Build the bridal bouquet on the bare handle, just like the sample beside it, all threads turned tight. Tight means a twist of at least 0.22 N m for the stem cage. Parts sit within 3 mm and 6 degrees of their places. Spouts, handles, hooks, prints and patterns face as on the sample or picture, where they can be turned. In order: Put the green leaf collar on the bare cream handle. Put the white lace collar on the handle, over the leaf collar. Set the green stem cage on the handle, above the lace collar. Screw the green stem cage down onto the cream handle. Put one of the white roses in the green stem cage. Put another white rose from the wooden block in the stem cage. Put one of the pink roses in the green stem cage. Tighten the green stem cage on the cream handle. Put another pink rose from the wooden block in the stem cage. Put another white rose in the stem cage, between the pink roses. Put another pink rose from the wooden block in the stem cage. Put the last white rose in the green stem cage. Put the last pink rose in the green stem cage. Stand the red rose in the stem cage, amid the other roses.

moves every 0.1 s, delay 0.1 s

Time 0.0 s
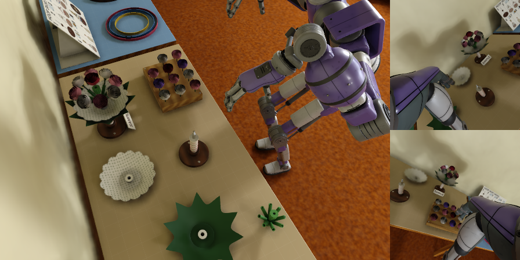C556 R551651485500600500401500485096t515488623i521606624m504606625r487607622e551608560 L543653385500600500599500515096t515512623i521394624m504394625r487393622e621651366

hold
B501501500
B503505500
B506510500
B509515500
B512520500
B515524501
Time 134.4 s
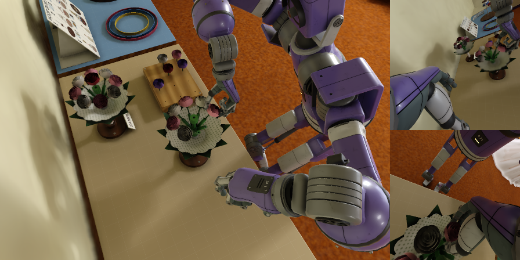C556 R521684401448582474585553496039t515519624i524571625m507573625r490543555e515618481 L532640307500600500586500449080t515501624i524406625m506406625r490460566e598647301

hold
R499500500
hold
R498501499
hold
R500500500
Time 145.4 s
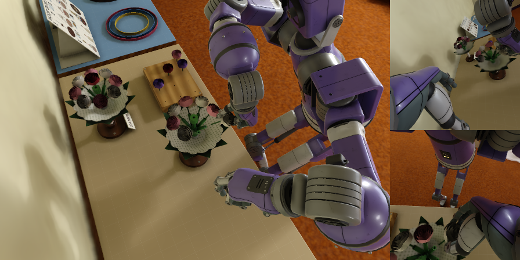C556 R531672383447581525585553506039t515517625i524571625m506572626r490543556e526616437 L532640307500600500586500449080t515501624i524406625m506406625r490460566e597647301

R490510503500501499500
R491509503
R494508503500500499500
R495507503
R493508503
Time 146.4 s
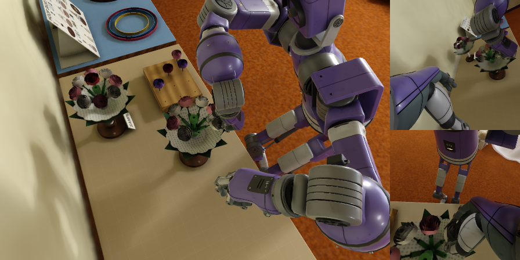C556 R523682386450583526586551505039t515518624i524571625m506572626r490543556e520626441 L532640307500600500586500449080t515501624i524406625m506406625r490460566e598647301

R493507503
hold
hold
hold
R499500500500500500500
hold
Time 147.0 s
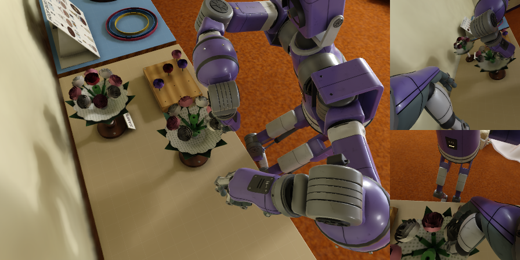C556 R521684387450583526586551505038t516518624i524571625m507572625r490543556e519628441 L532640307500600500586500449080t515501624i524406625m506406625r490460566e597647301

hold
hold
R500500500
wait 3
Rt500516497i499492498m500491497
Rt500505500i500498500m500497500
Rt500499500i500501500m500501500
Rt500499500i500501500m500501500
Rt500499500i500502500m500502500
Rt500498500i500502500m500502500
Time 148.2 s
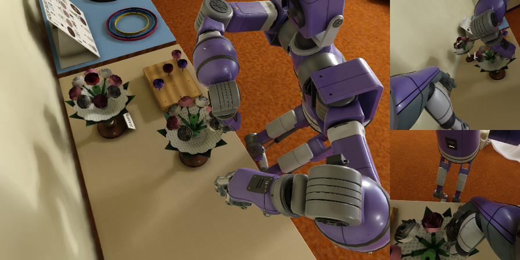C556 R521684387450583526586551505043t516516625i524573626m507574626r490543556e519628441 L532640307500600500586500449080t515501624i524406625m506406625r490460566e597647301

Rt500494500i500508500m500507500r500499502
Rt500490500i499513500m500511500r500499505
Rt499492500i499512500m500511500r500497506
Rr500498506
Rr500499505
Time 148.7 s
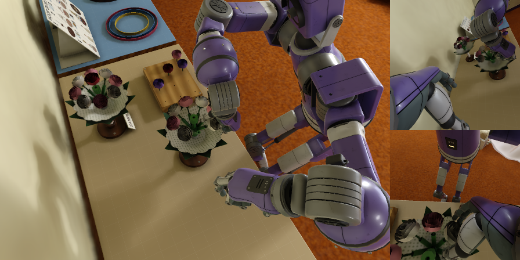C556 R521684387450583526586551505065t515506625i523587626m507587626r490540562e519628441 L532640307500600500586500449080t515501624i524406625m506406625r490460566e597647301

Rr500500504
hold
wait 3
R501499499
R505493498
R508484498500502500500
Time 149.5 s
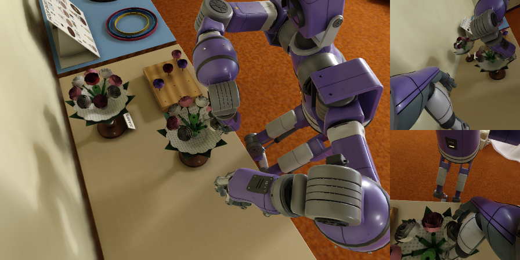C556 R521684387450583526586551505067t515506625i523587626m507588626r490540566e519628441 L532640307500600500586500449080t515501624i524406625m506406625r490460566e597647301

R507471507497506499500
R502463519494511497500
R495467531492514496500
R490476539491516495500
R486490544491517495500
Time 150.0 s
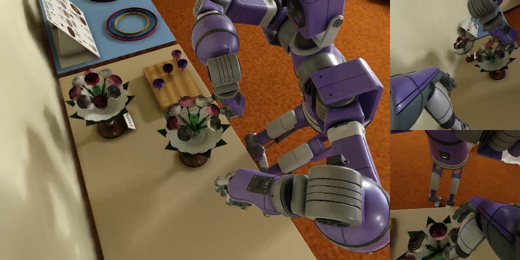C556 R523670393456586526587548489067t515506625i523587626m507588626r490540566e517621452 L532640307500600500586500449080t515501624i524406625m506406625r490460566e597647301

R483500549491517495500
R482506550491516495500
R483508551491516495500
R483509551491516496500
R482510552491516496500
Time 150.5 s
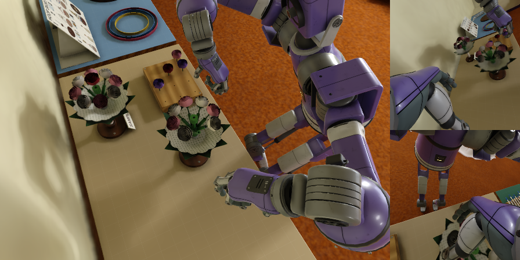C556 R515669419471594521582535455067t515506625i523587626m507588626r490540566e513626489 L532640307500600500586500449080t515501624i524406625m506406625r490460566e597647301

R482512551491516495500
R482514552491517495500
R482515552491516495500
R482517552491516496500e534517547
R483518551491516496500
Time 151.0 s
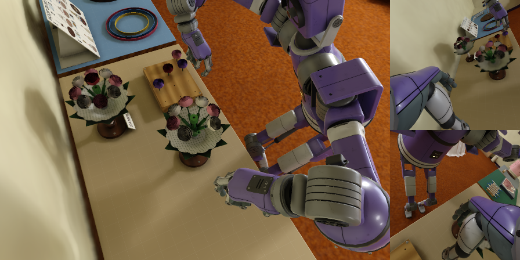C556 R505677450486599509564516425067t515506625i523587626m507588626r490540566e529640527 L532640307500600500586500449080t515501624i524406625m506406625r490460566e597647301

R484519550491515496500
R483520550492516495500
R483519550492516495500
R483519550491515496500
R483520551491516496500
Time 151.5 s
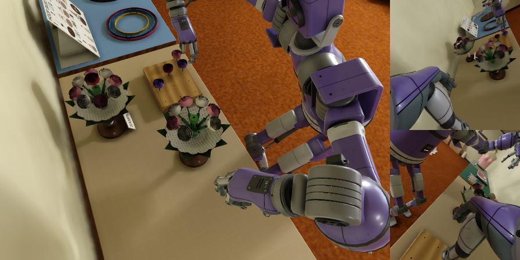C556 R496688477495600494539497408067t515506625i523587626m507588626r490540566e547648542 L532640307500600500586500449080t515501624i524406625m506406625r490460566e597647301

R483520551492516496500
R484520550492515496500
R484521551491516496500
R484522549492516496500
R486526541493513497500
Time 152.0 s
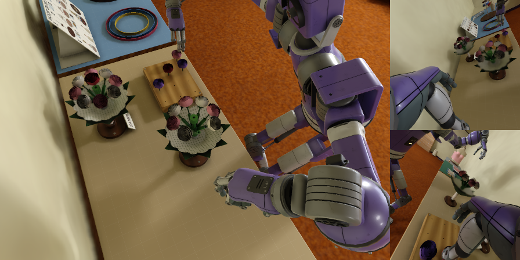C556 R488697501499598479513480403067t515506625i523587626m507588626r490540566e553651546 L532640307500600500586500449080t515501624i524406625m506406625r490460566e597647301

R490529531495509498500
R495527516498505499500
R498521505
R499511500
R500503500500500500500
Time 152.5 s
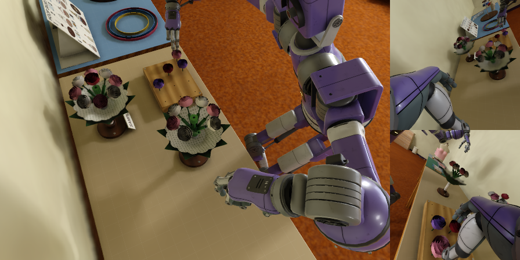C556 R484711515499596472497472404067t515506625i523587626m507588626r490540566e551655545 L532640307500600500586500449080t515501624i524406625m506406625r490460566e597647301

hold
hold
R500507500t500502500i500498500m500496500e497498499
R500515500t500504500i500496500m500495500
R499521500m500495500
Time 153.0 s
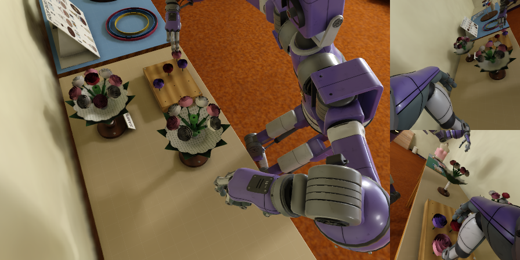C556 R484713515499596472497472404066t515506625i523587626m507587626r490540566e551655544 L532640307500600500586500449080t515501624i524406625m506406625r490460566e597647301

R500524500t500504500i500496500m500494500
R500521500t500504500i500496500m500494500
R500516500t500504500i500496500m500494500
R500509500t500504500i500495500m500494500
Rt500504500i500495500m500494500
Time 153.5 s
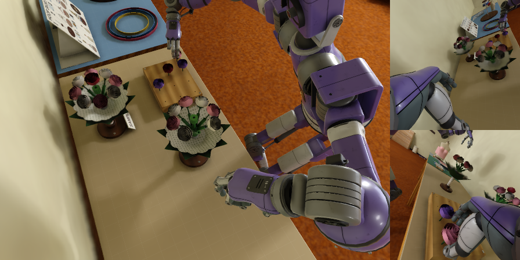C556 R484724515499596471497471404052t515512625i523581626m507578626r490540566e548659542 L532640307500600500586500449080t515501624i524406625m506406625r490460566e597647301

Rt500504500i500495500m500494500
Rt500504500i500494500m500493500
Rt500504500i500494500m500499499
R500500500t500500499i500494500
Rt500505499i500497499m500495498
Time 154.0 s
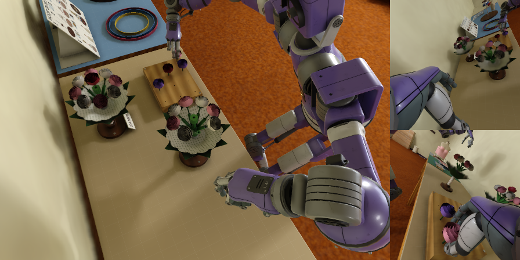C556 R484724515499596472498472404041t515516625i523573626m507572626r490540566e548659542 L532640307500600500586500449080t515501624i524406625m506406625r490460566e597647301

Rt501513498i500494498m499490497r500501498
Rt501517497i499493498m499489497r500500497
Rt501518497i499492498m499489497
Rm500490497r500500497
Rr500500497
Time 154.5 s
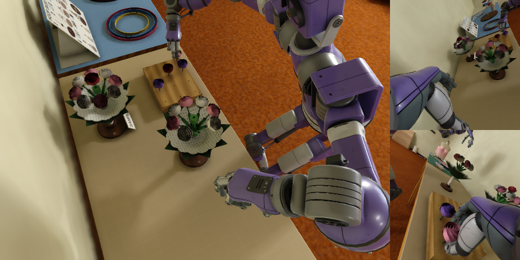C556 R484724514499596472497472404038t515518624i524572625m506570625r490540562e548659542 L532640307500600500586500449080t515501624i524406625m506406625r490460566e597647301

Rt501520496i499491498m500489497
R500498501t501522495i499490498m500488496r500500497
R500489501
R500477501r500501497
R501462500
R501452498
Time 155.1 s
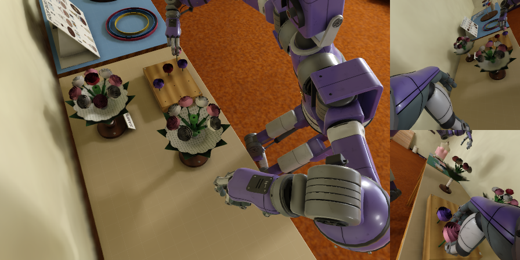C556 R484718515499596472497472404038t515518624i524571625m507570626r490541558e549657543 L532640307500600500586500449080t515501624i524406625m506406625r490460566e597647301

R502448490502499500500t502521496r500501499
R504451480504498500500
R507459467506496501500
R510467456507495501500r500501499
R511472451508495501500
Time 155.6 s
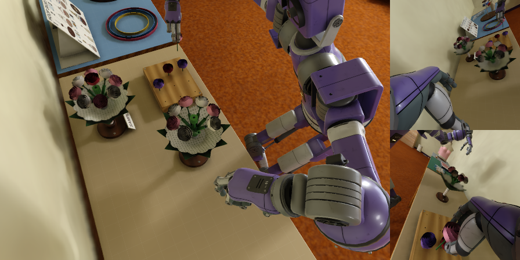C556 R486693504499598479502479402038t515518624i524571625m507570625r490542556e555650546 L532640307500600500586500449080t515501624i524406625m506406625r490460566e597647301

R510475450508495501500
R510476450508495502500e485490494
R511475449508495502500e481488490
R511474449508495502500e475487487
R510476450508495501500e472486481
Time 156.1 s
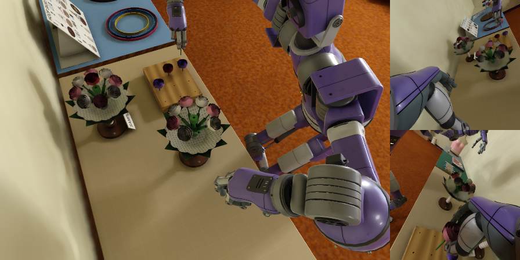C556 R493678475496600496512497401038t516518624i524571625m507570625r490543556e546644542 L532640307500600500586500449080t515501624i524406625m506406625r490460566e597647301

R511476449508495501500
R511476450508495502500
R511476449508495502500
R511477449508495502500
R511479448508496501500
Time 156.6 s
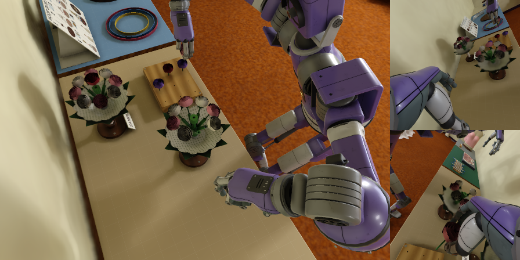C556 R498666451493599511521512403038t516518624i524571625m507570625r490543556e532636530 L532640307500600500586500449080t515501624i524406625m506406625r490460566e597647301

R512482447508496501500e474473454
R512486446507496501500e478473451
R512488446506496502500
R511492446505496502500
R512494444505497501500
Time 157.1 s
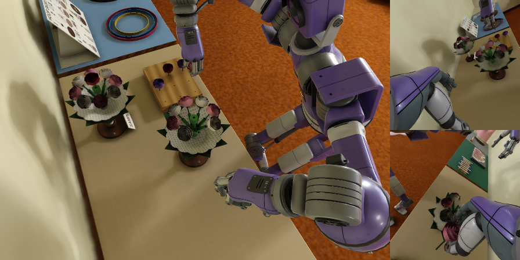C556 R504657422489596524527526407038t516518624i524571625m507570625r490543556e519623504 L532640307500600500586500449080t515501624i524406625m506406625r490460566e597647301

R512497445504497501500
R512498445504497501500
R512499445504497501500
R512499444504497501500
R512499444504498502500
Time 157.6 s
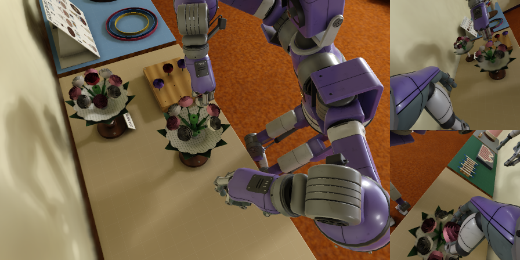C556 R511656392487594532532535412038t516518624i524571625m507570625r490543556e515616472 L532640307500600499586500449080t515501624i524406625m506406625r490460566e597647301

R512500446504498502500
R510508453504497501500
R508518462503497501500
R504527478502498501500
R500531493501499501500
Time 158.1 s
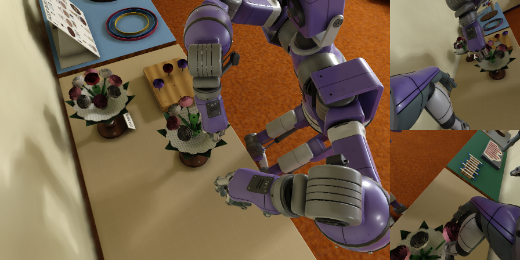C556 R516661367483591539535542416038t516518624i524571625m507570625r490543556e523617441 L532640307500600500586500449080t515501624i524406625m506406625r490460566e597647301

R499528501
R499522502
R500512501500499500500
R500504500
hold
